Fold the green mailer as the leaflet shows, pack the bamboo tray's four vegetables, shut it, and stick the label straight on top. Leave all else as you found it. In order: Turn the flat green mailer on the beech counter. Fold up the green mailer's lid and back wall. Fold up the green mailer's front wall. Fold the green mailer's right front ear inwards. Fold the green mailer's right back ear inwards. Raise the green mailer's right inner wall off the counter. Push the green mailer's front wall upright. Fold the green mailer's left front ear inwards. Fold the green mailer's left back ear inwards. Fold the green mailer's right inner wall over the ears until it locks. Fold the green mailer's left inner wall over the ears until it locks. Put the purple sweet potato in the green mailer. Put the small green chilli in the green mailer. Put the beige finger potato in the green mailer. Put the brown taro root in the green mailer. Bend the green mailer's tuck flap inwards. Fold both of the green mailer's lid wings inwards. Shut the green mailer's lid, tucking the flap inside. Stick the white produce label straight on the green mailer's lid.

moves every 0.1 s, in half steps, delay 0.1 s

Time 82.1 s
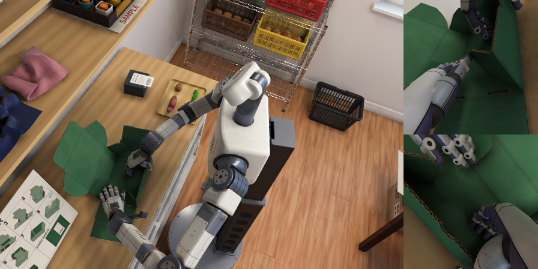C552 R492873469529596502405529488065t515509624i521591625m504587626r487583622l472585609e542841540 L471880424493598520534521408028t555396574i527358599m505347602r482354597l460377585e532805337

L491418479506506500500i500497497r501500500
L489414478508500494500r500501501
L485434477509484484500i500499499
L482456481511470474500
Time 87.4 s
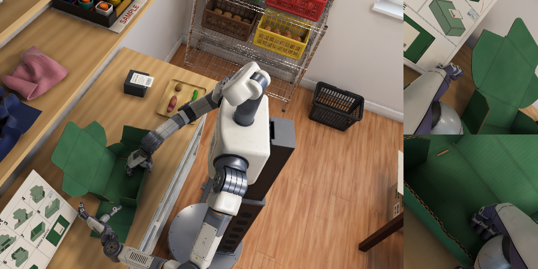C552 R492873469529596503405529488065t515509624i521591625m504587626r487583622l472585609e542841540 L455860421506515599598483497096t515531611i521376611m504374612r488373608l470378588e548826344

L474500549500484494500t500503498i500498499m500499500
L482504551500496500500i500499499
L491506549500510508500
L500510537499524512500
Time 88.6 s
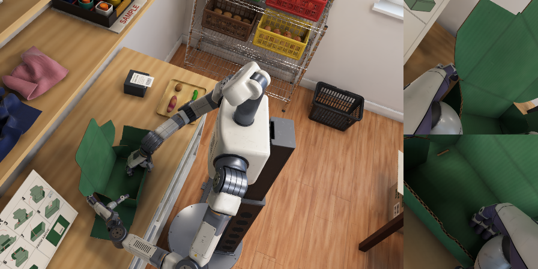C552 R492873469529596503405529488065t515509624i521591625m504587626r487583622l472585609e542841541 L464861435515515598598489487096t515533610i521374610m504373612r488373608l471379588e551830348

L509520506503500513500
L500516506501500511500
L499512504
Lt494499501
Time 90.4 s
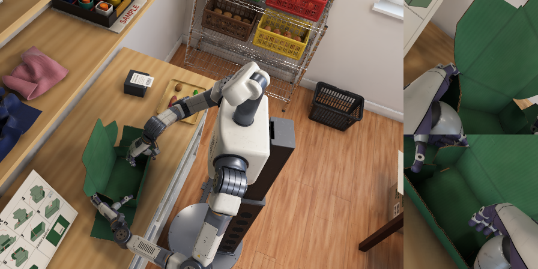C552 R493849472525597507409526469076t515501625i521592625m504593625r487593622l472594607e534835544 L466863435514515598599494486096t517533610i521374610m504373612r488373608l471379588e553832350

R485452525491452518500
R485454525491452518500 Li501500501
R485454525489454518500
R486454523489454518500
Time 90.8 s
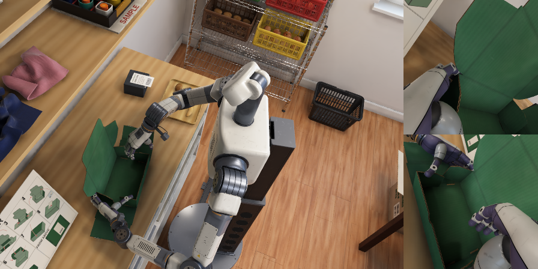C552 R490840477511599506421512440076t515501625i521592625m504593625r487593622l472594607e534829554 L466863435514515598599493486096t517533610i521373610m504373612r488373608l471379588e553832350

R488464520492462514500
R491482510 Lt484496501
R495496503 Li501502501
hold
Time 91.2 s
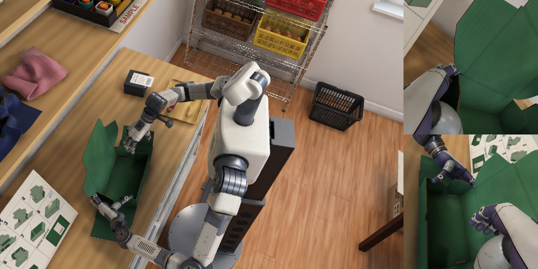C552 R488835480503600504432505427076t515501625i521592625m504593625r487593622l472594607e535827559 L466863435514515598599493487096t517533610i521374611m504373612r488373608l471379588e553832350

hold
R494500515493480502500t500504499i500494500m500494500r500494500l500496502
R488500530486458505500t500510499m500490500r500490500l500491502
R482498543483448508500i500494500m500495500r500495500l500494502
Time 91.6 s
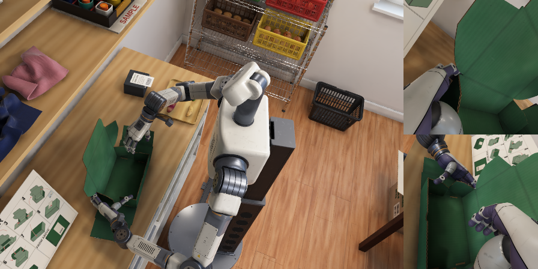C552 R488834482502600501442501419067t515505624i521588625m504587625r487588622l473589609e537825563 L466863435514515598599493487096t517533610i521375611m504373612r488373608l471379588e553832350

R484498545481446509500t500505500i500494500m500495500r500495500l500497500
R485500550479448509500t500504500m500499500l499500499
R485502556477450508500t501511500i499493500m500496500l499500499
R492512577473460509500t500504500i500497500m500499500l499502498
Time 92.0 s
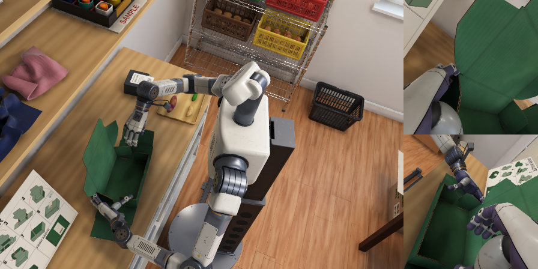C552 R485834491498599487474487404054t515513624i521582625m504583625r487583622l473582611e544822572 L466863435514515598599493487096t517533610i521375611m504373612r488373608l471379588e553832350

R499522595468472510500t500498500i500501500l499503498 L499512502
R509532612466484510500l501498499 Li500500499
R513538620465492507500l500501499
R515542620465498505500
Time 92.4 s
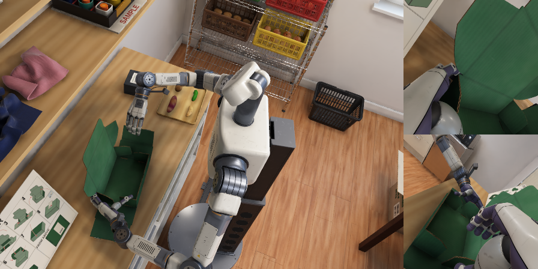C552 R486839510495593464488464407055t515512624i521582625m504583625r487583622l473582610e560821580 L466863435514515598599493487096t517533610i521375610m504373612r488373608l471379588e553832350

R515544614465500505500
R512558601464500505500
R509576583464500505500 Li501500501
R506592553466498503500
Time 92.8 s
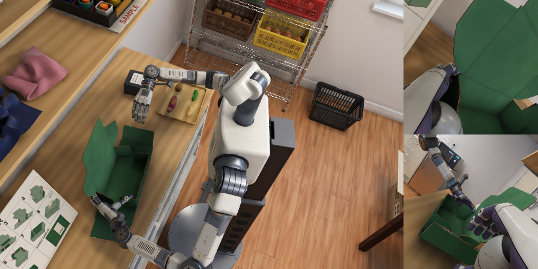C552 R488849530492581442489442419056t515512624i521582625m504583625r487583622l473584609e571824580 L466863435515515598599493486096t517533610i521374610m504373612r488373608l471379588e553832350

R503594526470498504500 Li501500501
R500566506481498503500
R499530498
R497504497
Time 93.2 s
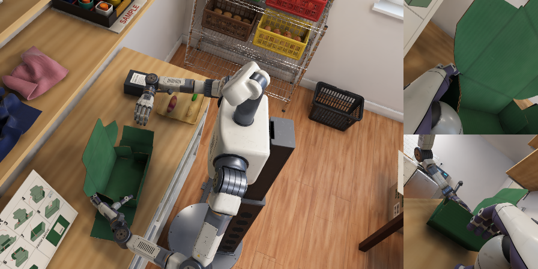C552 R489861533490572431491430429056t515512624i521582625m504583625r487583622l473584609e570831574 L466863435514515598599493486096t517533610i521374611m504373612r488373608l471379588e553832350

hold
R498500499501500498500
hold
R499504481498500499500
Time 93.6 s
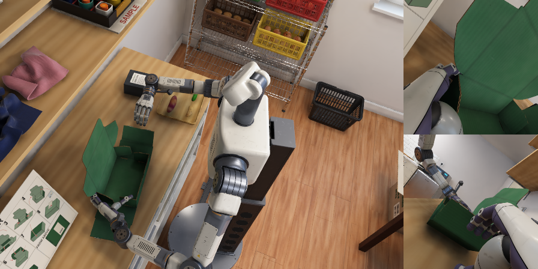C552 R489861533491572431490431429056t515512624i521582625m504583625r487583622l473584609e570831574 L466863435514515598599493486096t517533610i521374611m504373612r488373608l471379588e553832350

R498510446496500501500
R500516415494500500500
R499516402492500500500
R498516406489500501500
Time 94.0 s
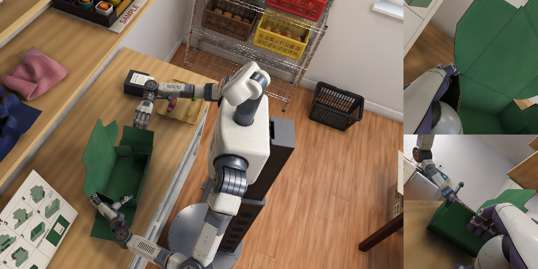C552 R489863520491569429491428431056t515512624i521582625m504583625r487583622l473584609e571835568 L466863435514515598599493486096t517533610i521374611m504373612r488373608l471379588e553832350

R494514415485500502500
R491510425482500504500
R488500430483500502500e491522462 Li501501501
R489490435489500501500 Lt483495501
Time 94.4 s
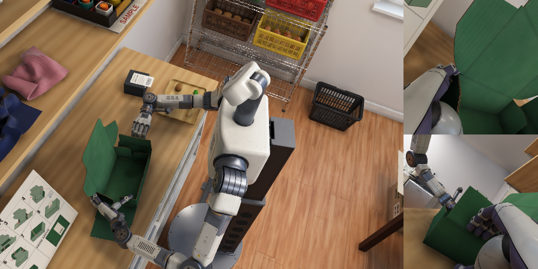C552 R488865504490561421492421439056t515512624i521583625m504583625r487583622l473584609e570841560 L466863435514515598599493486096t517533610i521374611m504373612r488373608l471379588e553832350

R488480437
R489474439506500500500
R489474441518500496500 Li501502500
R490480445530500496500
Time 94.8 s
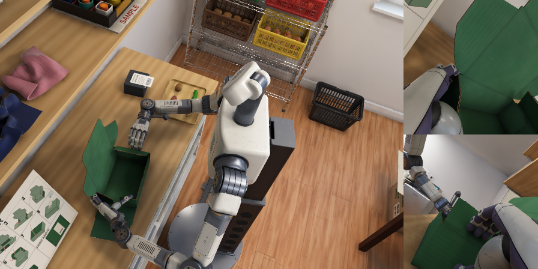C552 R487860492490563423492423437055t515512624i521582625m504581624r487583622l473584609e569842557 L466863435514515598599493487096t517533610i521374611m504373612r488373608l471379588e553832350

R491488450541500494500
R492498461547502494500
R494504467550500493500m501501501
R494506478541500494500 Li501500501
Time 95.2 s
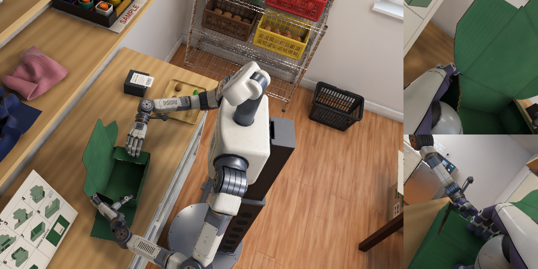C552 R486859485493583445489445417056t515512624i521582625m504583625r487583622l473584609e563838562 L466863435515515598599493486096t517533610i521375610m504373612r488373608l471379588e553832350

Li501499500
R497504495
Rm500499500
Lt483496500
Rm499499500 Lt483495501i501506506m500506507r498506506l495503503
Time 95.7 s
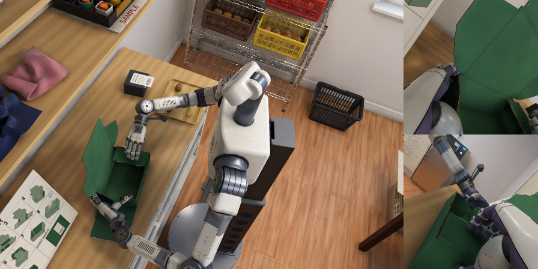C552 R485860484494588453488453413058t515510624i521582625m505583625r487583622l473584609e560837563 L466863435515515598599493486096t517533610i521374610m504373612r488373608l471379588e553832350

Ll497508508
Rt500502500m499498500 Lm500506507r499506506
Rt500503501 Li501502501m500509506r500506506
Rm500498500 Li501499500m500511506r501506505
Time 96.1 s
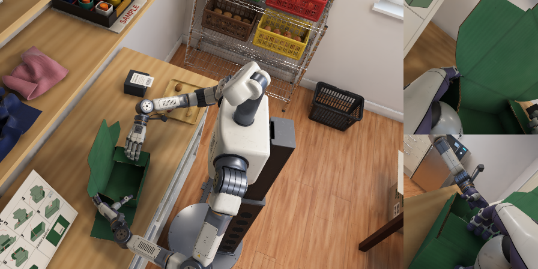C552 R486860484494588453489453413058t515510624i521582625m504583625r487583622l473584609e560837563 L466863435514515598599493487096t517532611i521378615m504381620r486380615l468387596e553832350

Lt483496500i501498499
Lt483498498
Rt500504500i500498501r500495500l500495500
Rt501507499i500496500
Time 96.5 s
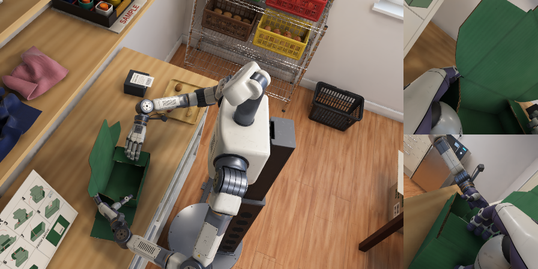C552 R486860484494588453489453413058t515510625i521582625m504583626r487582622l473583609e560837563 L466863435514515598599493487096t516532611i522376614m504387624r487384618l468387596e553832350

hold
Rr500498500
Li501501501m500505501l500499499
Li501502502m499507502
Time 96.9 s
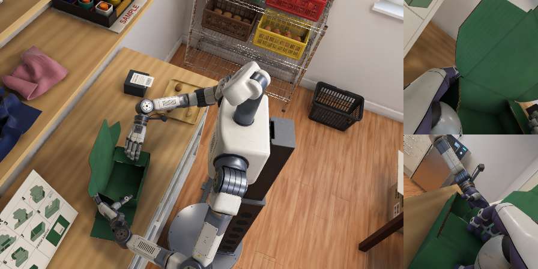C552 R485860484494588453489453413055t515512624i521580625m504583626r487577622l473580609e560837563 L466863435514515598599493487096t515532611i522376614m504387624r487384618l468387597e553832349

Rt500504500 Li501503503m499510503
Rt500503500i499500500 Li500503502m499511503
Rt500502500 Li500503502
Rt500501500i500501500m500499499 Li501501500m500506501
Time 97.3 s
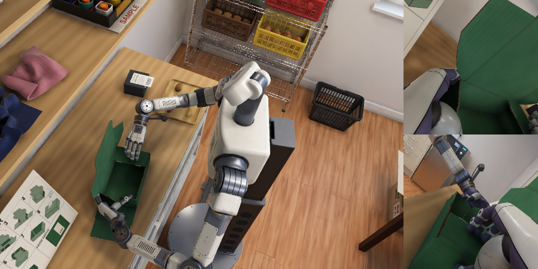C552 R485860484494588453489453413055t515511624i521580625m504583626r487577622l473580609e560837563 L466862435514515598599493487096t515532611i522380617m503393626r487384618l468388597e553832350

hold
Rt500501500
R496502499502500499500t500503500i500499500m500499500
R497504495507500498500t500507500i500498500m500498500 Li500501500m501496498
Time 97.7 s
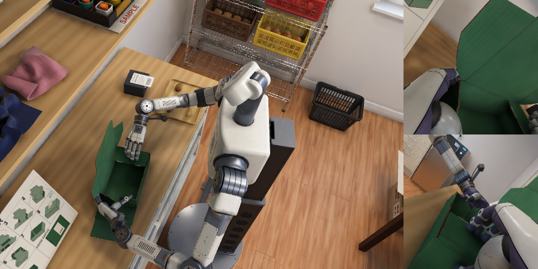C552 R485860484494588454488453412056t515510624i521581625m504583625r487577622l473580609e560837563 L466862435514515598599493487096t515532611i523380616m503393626r487384618l468388597e553832350

R498506493515500498500t500508500i500496500m500497500r500498500l500498500 Li500503501m501494497
R498508493521500497500m500497500 Li501503502m502492497
R497510495524500496500t501508500 Lt484497499i501503502m501497499
R497510497526500497500 Li501502502m500502501
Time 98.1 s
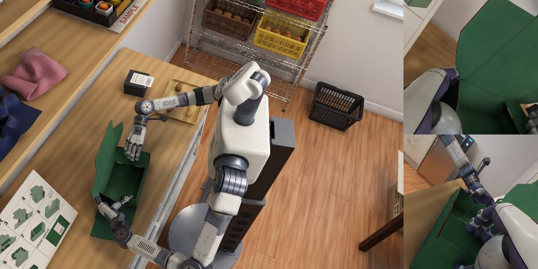C552 R485861483495593465488464407052t515513624i521578625m504580625r487576622l473578609e556835564 L466862435514515598599493487096t515532611i523382618m505386623r487384618l468388597e553832350

R498512499526500495500 Lm499504502
R498512501526500495500t500507499i500496500m500497500r500499500l500498500
R497512503526500495500i500495500m500496500r500497500l500497500
R499512504525500492500i500494500m500495500
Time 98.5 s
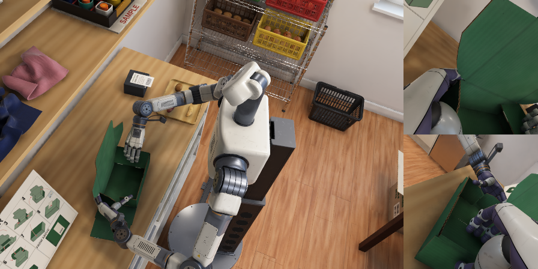C552 R485863484498598481487481403046t515518624i521577625m504579625r487574622l473576609e551833564 L466862435514515598599493487096t515532611i523382618m504390625r487384618l468388597e553832349

R500510506522500489500t500504500m500495500r500497500l499497500
R500508506515500483500t501504500i500494499m500495500r500497500l499497500
R498508506510500480500t501505500r500497500l500497500
R499512502508498477500r500498499l500497500
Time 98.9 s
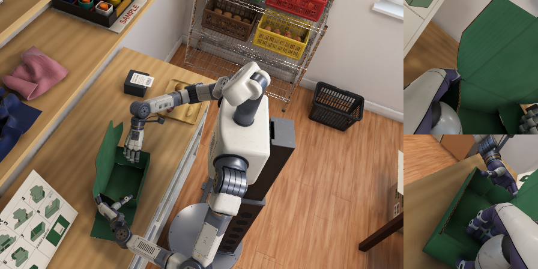C552 R486864485507599492486493401036t515522624i521572625m504575625r487572622l472573609e546831563 L466862435514515598599492487096t515532611i523382618m504390625r487384618l468387597e553832349

R500518500507498475500i500498500
R502524499505498474500
R500524500500500477500m500499500
R502522501497500481500t500504500i500497500m500497500r501500500l500497500
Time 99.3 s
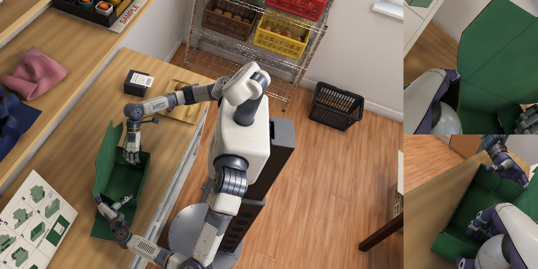C552 R487867485523597495487498401033t516524624i521570625m504573625r487572621l472571609e541831559 L466862435514515598599492487096t515532611i523382618m504390625r487384618l468387597e553832349

R502520501494502484500
R500512500495502488500i500497500m500497500
Rt500506499i500497500m500496500l500498500
Rt500507499i500496500l500498500
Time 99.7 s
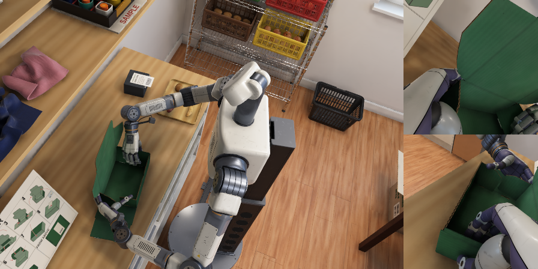C552 R488869485530595492486497401029t515525624i521568625m504570625r488572621l472568609e541832558 L466862435514515598599492487096t515532611i523382618m504390625r487384618l468387597e553832349

Rt501509498i500495499m500496499l500497500
Rt501511498i500495499m500496499
Rt501512497i500495499m500495499l500499500
Rt501513497i500494499
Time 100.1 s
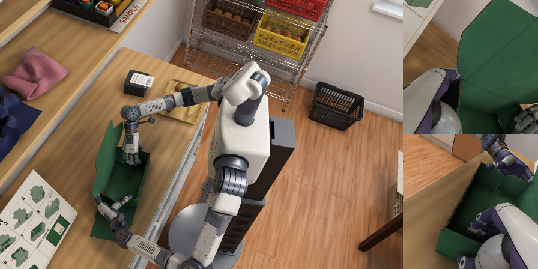C552 R488869485530595492486497401026t516526624i521566625m504569625r488572621l472566609e541832558 L466862435514515598599492487096t515532611i523382618m504390625r487384618l468387597e553832349

Rt501514496
R498506499t501516496i499493498m501495499r500499500
R499510502501500498500t501517495i499493498m501494498
R501512504499500498500t501517495i500492498l500499500
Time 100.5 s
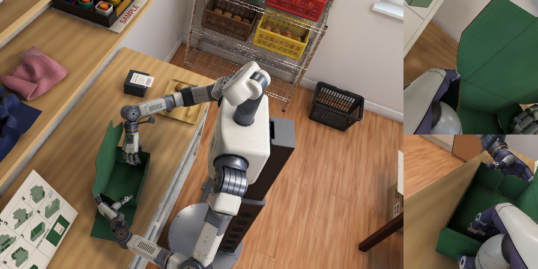C552 R488870486531595492486497401023t516528624i521565625m504568625r488571621l472566609e541832558 L466862435514515598599492487096t515532611i523382618m504390625r487384618l468387597e553832349

R500516506497500497500t501518495i500491498r500499500
R500518506494502498500m500494498l500498500
R500520506492504500500t501517495i499490497r500499500
R500520506492504500500t501517495i499489497m500493498r500498500
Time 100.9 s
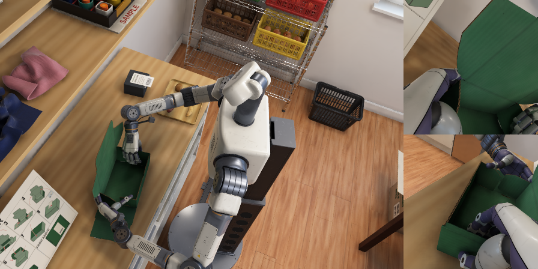C552 R488871487531594488485493401019t516532623i521564625m504567625r488570621l472566609e542832559 L466862435514515598599492487096t515532611i523382618m504390625r487384618l468387597e553832349

R500522506492504500500
R501522504492502500500t500517494i500488496l500497500
R499520502494502500500t500518494i500487496m500493498r500498500
R499520502
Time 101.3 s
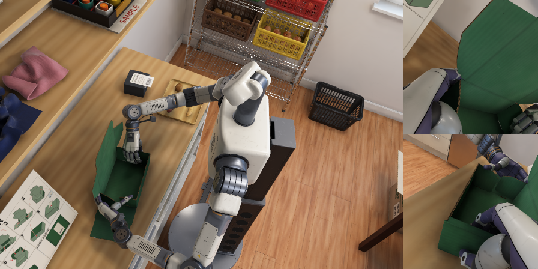C552 R488872487530594483483487402014t517535622i521562624m504564624r488568621l473564609e545833559 L466862435514515598599492487096t515532611i523382618m504390625r487384618l468387597e553832349

R500520500t500519493i499487496m500494498r500498500l500496499
hold
R501520498500502500500t500520492i499487495m500494498r500498500
R501520498501502502500t501522491r500498500l500499500
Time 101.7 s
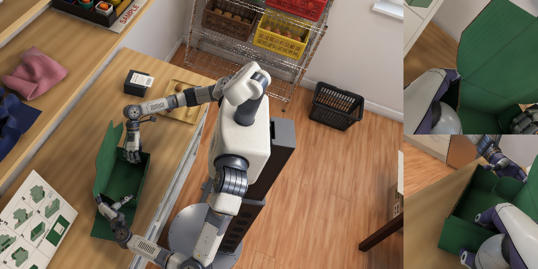C552 R488872488529594482483487402011t517536622i521561624m504563624r488566621l473563609e545833559 L466862435514515598599492487096t515532611i523382618m504390625r487384618l468387597e552832349

hold
Rt501523490i499487495m500494498r500497500
R499518496
Rt502524489i499485495r500497499l500498500
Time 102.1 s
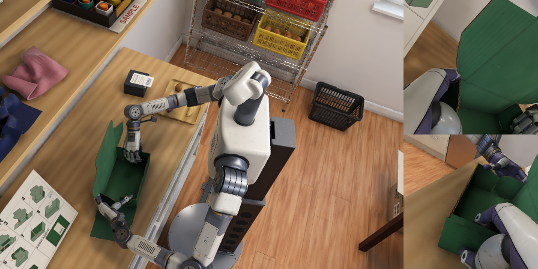C552 R488872488528594482483487402009t517537621i522561624m504562624r488563621l473563609e546833560 L466862435514515598599493487096t515532611i523382618m504390625r487384618l468387597e553832349

Rt502525489r500497499
Rt502526488i499485494m501493497r500497499 L499514502t489498500
Rt500519493i498489496m500496498r500498500 Lt497499500i500501500l500499500
Rt500512496i499493497m500498499r500499500 L498510499500500506500t500501498i500499499m500499499r500499499l500499499
